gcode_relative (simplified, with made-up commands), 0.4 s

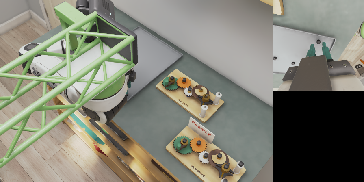R 574 175 877, 0 0 -100, -92 -39 0, 27. Base. Camera 50 -431 1916, 42 43 -80, 70 -71 -2

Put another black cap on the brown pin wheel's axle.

G91 G1 X-0.6 Y-0.5 Z-18.7
